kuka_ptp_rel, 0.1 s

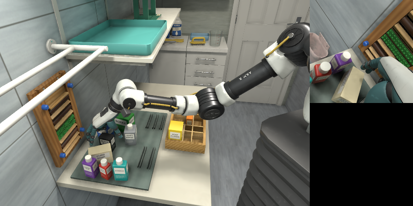R joints 32 25 74 24 -70 -3, 586 -428 131, 0 0 -100, 100 -8 0, 96, tips 15 -12 123, 24 105 124, 6 106 125, -10 41 66, -21 39 60. Torso joints 437. Base. Camera 594 235 696, -26 -80 -54, -94 33 -2

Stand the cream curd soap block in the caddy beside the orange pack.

PTP_REL {A1 1.58, A2 -0.53, A3 -3.55, A4 -0.24, A5 1.47, A6 -1.67}
